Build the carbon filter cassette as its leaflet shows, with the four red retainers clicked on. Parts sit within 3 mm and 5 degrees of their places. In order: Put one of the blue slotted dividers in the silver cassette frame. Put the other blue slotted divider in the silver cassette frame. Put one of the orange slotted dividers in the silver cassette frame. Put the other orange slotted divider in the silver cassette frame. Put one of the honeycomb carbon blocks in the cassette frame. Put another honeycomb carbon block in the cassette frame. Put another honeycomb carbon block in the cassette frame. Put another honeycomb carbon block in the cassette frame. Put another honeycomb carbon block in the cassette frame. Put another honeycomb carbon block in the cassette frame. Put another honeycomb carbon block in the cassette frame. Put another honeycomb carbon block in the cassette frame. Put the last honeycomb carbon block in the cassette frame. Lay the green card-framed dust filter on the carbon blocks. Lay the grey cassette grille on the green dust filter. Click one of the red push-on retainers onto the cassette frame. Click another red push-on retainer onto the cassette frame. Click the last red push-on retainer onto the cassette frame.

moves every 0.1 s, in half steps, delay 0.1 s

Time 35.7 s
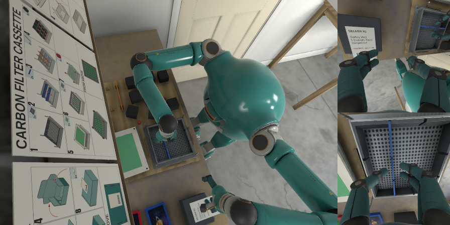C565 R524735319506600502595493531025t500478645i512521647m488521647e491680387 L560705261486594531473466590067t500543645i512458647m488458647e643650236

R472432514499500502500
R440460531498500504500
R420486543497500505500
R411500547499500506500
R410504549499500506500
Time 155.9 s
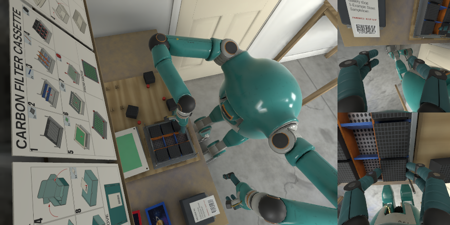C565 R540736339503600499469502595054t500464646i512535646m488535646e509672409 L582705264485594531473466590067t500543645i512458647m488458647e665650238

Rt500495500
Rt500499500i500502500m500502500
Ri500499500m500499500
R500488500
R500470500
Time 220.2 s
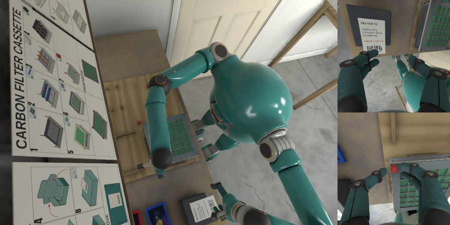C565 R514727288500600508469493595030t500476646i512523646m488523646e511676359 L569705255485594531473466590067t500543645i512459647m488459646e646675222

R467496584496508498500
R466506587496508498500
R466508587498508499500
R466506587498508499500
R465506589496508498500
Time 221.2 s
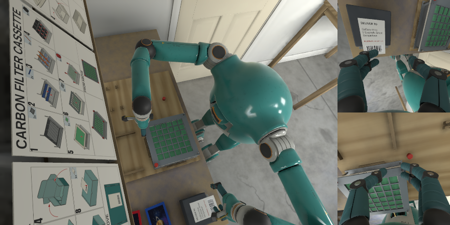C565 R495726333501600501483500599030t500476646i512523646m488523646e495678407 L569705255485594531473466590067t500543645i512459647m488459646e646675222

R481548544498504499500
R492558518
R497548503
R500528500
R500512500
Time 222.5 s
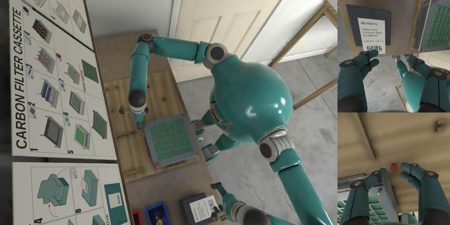C565 R490740343502600499486501599029t500476646i512523646m488523646e496684419 L569705255485594531473466590067t500543645i512459647m488459646e646675222

R503526499t500505500i500495500m500495500
R503518499t500505500i500495500m500495500
R503510499t500505500i500496500m500495500
Rt500505500i500495500m500495500
R500500500t500505500i500495500m500495500
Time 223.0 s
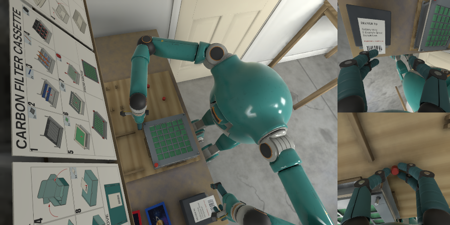C565 R491745343502600499486501599014t500485646i512516646m488515647e496687419 L569705255485594531473466590067t500543645i512459647m488459646e646675222

Rt500505500i500495500m500495500
Rt500506498i500497499m500496499
Rt500517491i500488494m500488494
Rt500527484i500480490m500480490
R500498500t500529482i500477489m500477488
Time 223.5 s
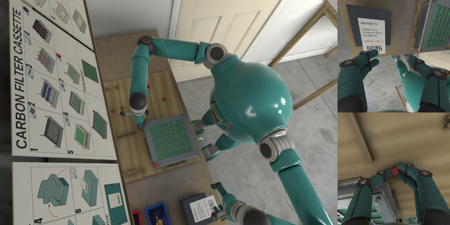C565 R491745343502600499486501599006t500489645i512513646m488511646e496687419 L569705255485594531473466590067t500543645i512459647m488459646e646675222

R500482500
R500462500i500476489
R499438502t500526484i500476488
R500422500
R511420489504492502500
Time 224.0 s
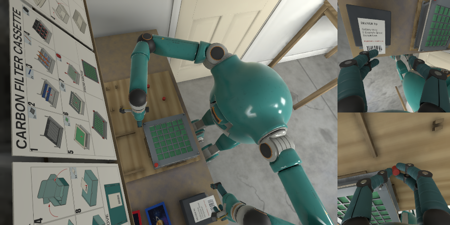C565 R491735343502600499486501599004t500490644i512513646m488510646e495684419 L569705255485594531473466590067t500543645i512459647m488459646e646675222

R523434477508484501500
R528462469510480502500
R528492470510480502500
R520510478506486500500
R511514489504492500500
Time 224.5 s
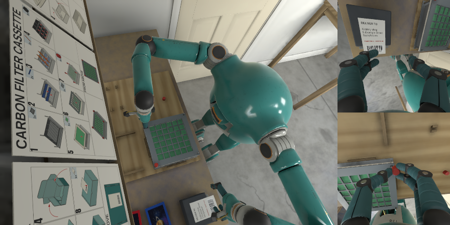C565 R497724337500600506471494596004t500490644i512513646m488510646e495677409 L569705255485594531473466590067t500543645i512459647m488459646e646675222

R504510495
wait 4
Rt500525485
hold
hold
R502502501503500499500e501490498
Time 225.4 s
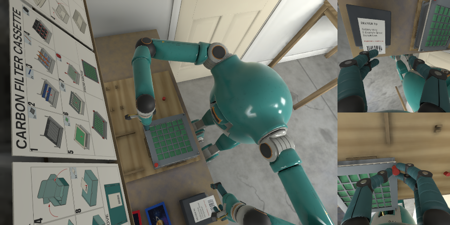C565 R498725336500600507469493595004t500490644i512513646m488510646e495678407 L569705255485594531473466590067t500543645i512459647m488459646e646675222

R505506498505500498500e501486487
R503508497506500496500e501488487
R503510497e500494494
R500510500e501494498
R500510500e500498500
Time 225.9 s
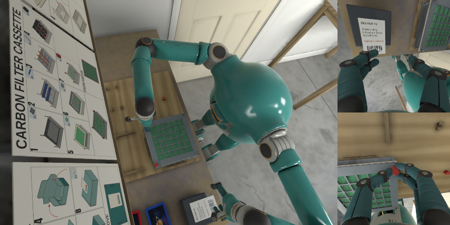C565 R499727336502599511469490595004t500490644i512513646m488510646e495675405 L569705255485594531473466590067t500543645i512459647m488459646e646675222

R500510500i500475487
R500512500
R500512500
R500512500
R500512500
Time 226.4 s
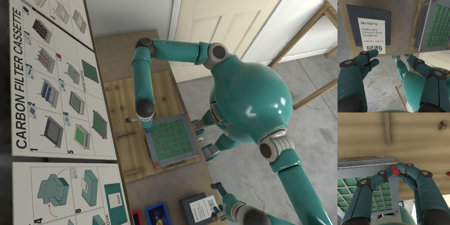C565 R499730336502599511469490595004t500490644i512513646m488510646e495676405 L569705255485594531473466590067t500543645i512459647m488459646e646675222

R500512500
R499514502
R499520502t500524486
R499524502
R501526503t500526485i500477490
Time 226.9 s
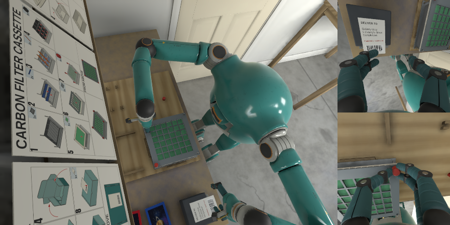C565 R499731336501599510469491595004t500491643i512513646m488511645e495677405 L569705255485594531473466590067t500543645i512459647m488459646e646675222

R501528503503500499500
R498524504
R498518504
R498512504
R498508504
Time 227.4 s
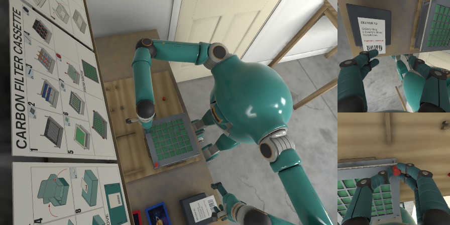C565 R499732336501599511469490595004t500492643i512514646m488511646e495677405 L569705255485594531473466590067t500543645i512459647m488459646e646675222

R498504504
R498500504
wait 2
Rt500522488i500480491m500481492
Rt500510496i500491497m500492497
Rt500499500i500501500m500501500
Rt500498500i500502500m500502500
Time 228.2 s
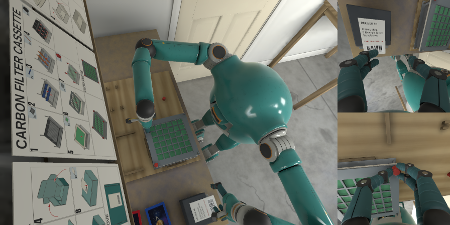C565 R499731336501599511469490594005t500491643i512514647m488512646e495677405 L569705255485594531473466590067t500543645i512459647m488459646e646675222

Rt500497500i500503500m500503500
Rt500496500i500503500m500503500
Rt500489501i500508499m500509500
Rt500487502i500506500m500510500
Rt500485503i500504500m500507500
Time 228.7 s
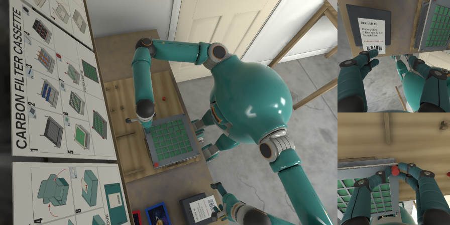C565 R499731336501599511469490595014t500486643i512519647m488517646e495677405 L569705255485594531473466590067t500543645i512459647m488459646e646675222

Rt500486503m500503500
Rt500487503
R502490501t500488503
R502472505
R501468533498500499500t500497501
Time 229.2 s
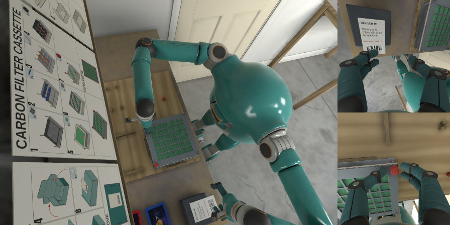C565 R499730336501599511469490595034t500472645i512523647m488523646e495676405 L569705255485594531473466590067t500543645i512459647m488459646e646675222

R500474567496500500500t500506500
R501496591496500500500t500508499
R502514598496500500500
R503522601494500498500
R503520601494500498500
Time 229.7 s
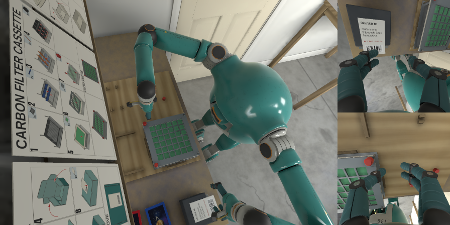C565 R499726354500600507469493595031t500475646i512523647m488523646e497674425 L569705255485594531473466590067t500543645i512459647m488459646e646675222

R503518601496500498500e548486609
R504518604496500500500e562476606
R502518603494500500500
R503518601494502498500
R502522588496502498500
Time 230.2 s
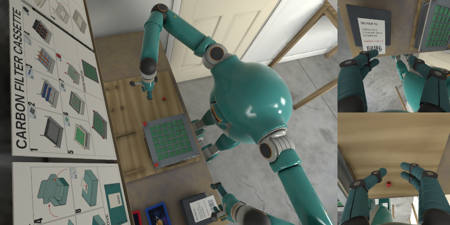C565 R499732382501600502469499595030t500476646i512523647m488523646e512670455 L569705255485594531473466590067t500543645i512459647m488459646e646675222

R502530572497500501500
R500530548
R500524526
R500514511
hold
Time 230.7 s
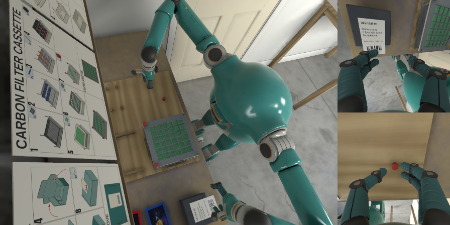C565 R499738399501600499470501595030t500476646i512523647m488523646e526665468 L569705255485594531473466590067t500543645i512459647m488459646e646675222

R500502500
hold
R500500500
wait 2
R500506500t500503500i500497500m500498500
R501514498t500505500i500495500m500496500
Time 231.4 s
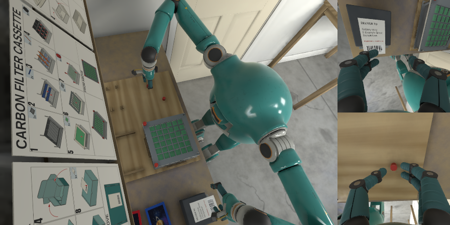C565 R499739399500600500470501595030t500476646i512523647m488523646e526665468 L569705255485594531473466590067t500543645i512459647m488459646e646675222

R501522498499500497500t500505500i500494500m500496500
R501524498t500505500i500494500m500496500
R503520499t500505500i500494500m500496500
R503512499t500505500i500494500m500496500
Rt500505500i500494500m500496500
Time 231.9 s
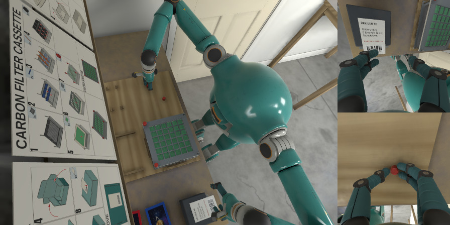C565 R500745399502600499470501595015t500483646i512514647m488518646e525666467 L569705255485594531473466590067t500543645i512459647m488459646e646675222

Rt500505500i500494500m500496500
Rt500500499i500499499m500496500
Rt500499499m500495500
Rt500507498i500493498m500497499
R500498500t500520492i500485494m500490495
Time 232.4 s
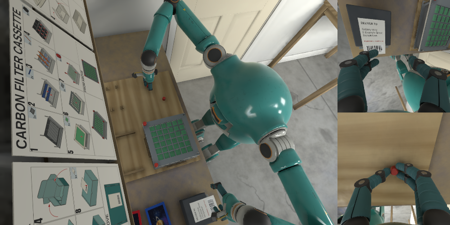C565 R500745399502600499470501595011t500484645i512512647m488513647e524667467 L569705255485594531473466590067t500543645i512459647m488459646e646675222

R500480500t500525488i500481492m500486493
R500456500m500484493
R502430501t500520489m500482492
R506414496
R521422470t500521489i500483492m500481492
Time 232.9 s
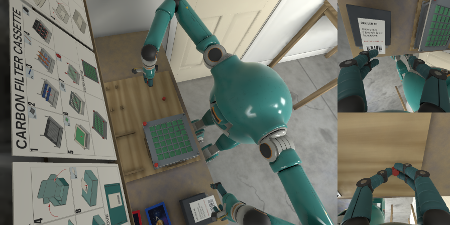C565 R500733399501600499470501595005t500489645i512509646m488514646e527664468 L569705255485594531473466590067t500543645i512459647m488459646e646675222

R538446440t500524487i500480491m500479490
R549474419503500499500t500526484i500478489m500477488e434514444
R555492410504500500500t500527483i500477488m500475487e421520426
R558498407t500525485i500480490m500477489e420524412
R560500408502500501500t500520490i500484493m500482492e424524401
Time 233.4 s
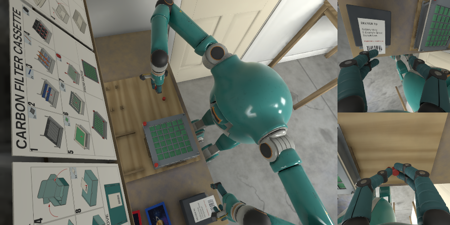C565 R512723380501600501469499595004t500490644i512509646m488513646e515666458 L569705255485594531473466590067t500543645i512459647m488459646e646674222

R560500408502500501500t500519491e431520386
R558500409502500501500e442512380
R558500409t500519490e456504371
R558500407502500501500e466502369
R558500407e480500366
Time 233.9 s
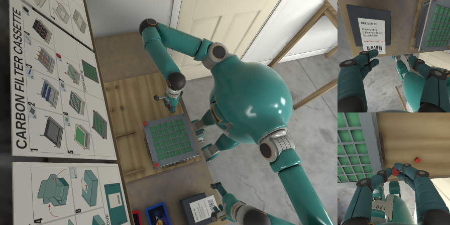C565 R528723356500600503469497595005t500489645i512509647m488513646e498670426 L569705255485594531473466590067t500543645i512459647m488459646e646674222

R558500409502500501500e495496368
R558500409
R558500409500500500500
R558500409502500501500t500521489i500484492m500481491
R558498407
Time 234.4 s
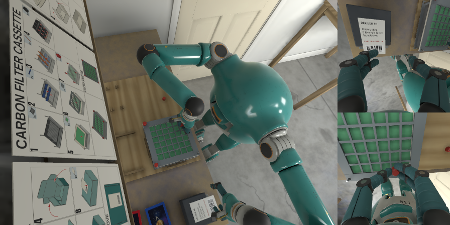C565 R545723331500600506469495595005t500489645i512509647m488513646e497669390 L569705255485594531473466590067t500543645i512459647m488459646e647674223

R558500407500500500500
R557500411500500500500t500524487i500481491m500479490
R550500421t500526484i500479489m500476488e550490417
R541504433500500500500t500527483i500478488m500475487e544488436
R527510457e530498459
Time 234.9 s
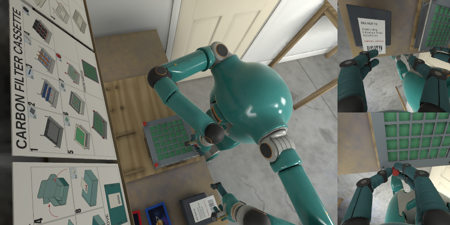C565 R560723308500600508469492595004t500490644i512508646m488513646e510668362 L569705255485594531473466590067t500543645i512459647m488459646e647674222

R513514479t500524486i500480490m500477488e512510481
R503512493t500521489i500482492m500479490
Rt500518491i500485493m500481491
hold
hold
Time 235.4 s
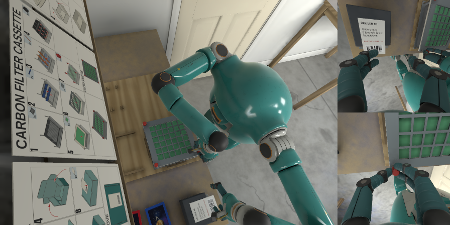C565 R563725304500600508469493595004t500490645i512509647m488514646e514669356 L569705255485594531473466590067t500543645i512459647m488459646e646675222

hold
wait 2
R500502500500500496500
R500504496496500488500
R498506495495500485500
R499508497
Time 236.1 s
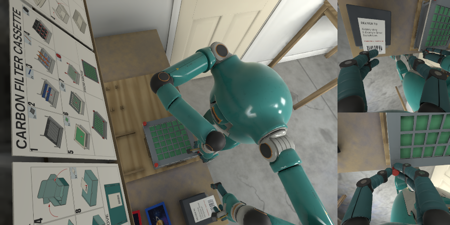C565 R563726303505600506469496595004t500489645i512509647m488513646e513670357 L569705255485594531473466590067t500543645i512459647m488459646e646675222

R500510500
R502510501
R500510500
R500512500
R500512500
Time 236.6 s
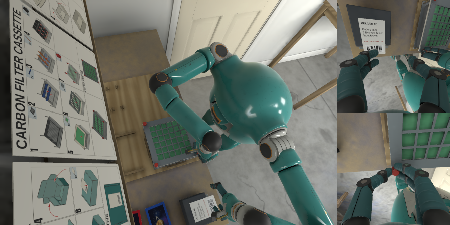C565 R563728303508600505469497595004t500489645i512509647m488513646e511673358 L569705255485594531473466590067t500543645i512459647m488459646e646675222

R500512500
R500512500
R500512500
R500516500t500522489i500483492m500479490
R500518500t500524486i500482491m500477488
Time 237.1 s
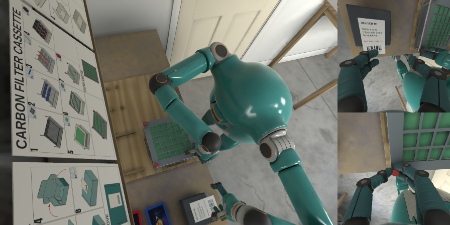C565 R563730303508600505469497595004t500490645i512508646m488513645e511674358 L569705255485594531473466590067t500543645i512459647m488459646e646675222

R500522500t500527484i500480490m500475487
R500524500i500482491
Rt500527483i500484492m500478491
R500514500m500479491
R500508500
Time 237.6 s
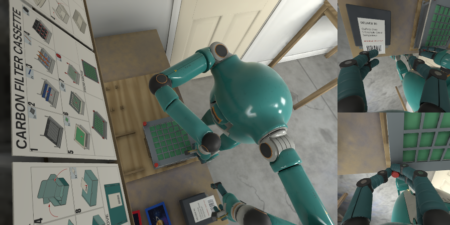C565 R563731303507600505469497595000t500490644i512501642m488512644e511675358 L569705255485594531473466590067t500543645i512459647m488459646e646675222

R499504502
R499500502
R499496502
R500494500t500526484m500477489
hold
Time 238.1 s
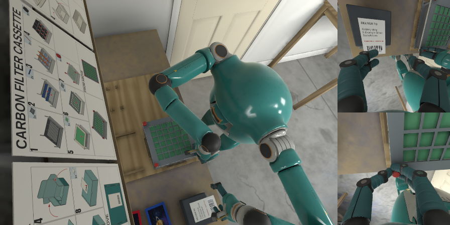C565 R563731303508600506469497595000t500491644i512501643m488514645e511675358 L569705255485594531473466590067t500543645i512459647m488459646e646675222

hold
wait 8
Rt500513493i500492496m500487495
Rt500499500i500499500m500499500
Rt500499500i500502500m500501500
Rt500498500i500503500m500502500
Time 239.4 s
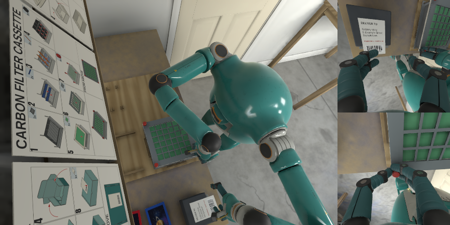C565 R563730303508600506469497595001t500490644i512501643m488515646e511674358 L569705255485594531473466590067t500543645i512459647m488459646e646675222

Rt500498499i500505500m500503499
Rt500494500i500514502m500506500
Rt500492501i500518503m500507500
Ri500520504
Rm500500501
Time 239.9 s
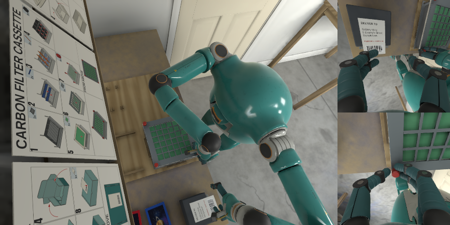C565 R563730303508600506469497595017t500483644i512513645m488521646e511674358 L569705255485594531473466590067t500543645i512459647m488459646e646675222

Ri500503501m500497501
Ri500497500
hold
hold
hold
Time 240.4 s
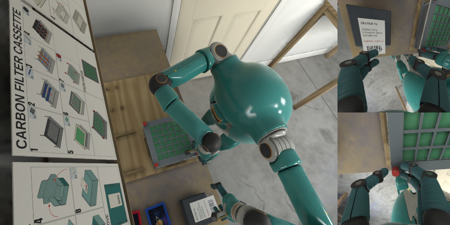C565 R563730303508600506469497595024t500480645i512522647m488521647e511674358 L569705255485594531473466590067t500543645i512459647m488459646e646675222

R500498500
R500490500
R502480501497500501500
R501472503493500506500
R501472503492500508500
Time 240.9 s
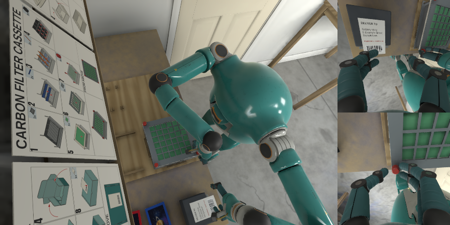C565 R563727303507600504469498595023t500480645i512520646m488520647e511673358 L569705255485594531473466590067t500543645i512459647m488459646e646675222

R502482501493500506500
R502492501496500505500
hold
hold
hold
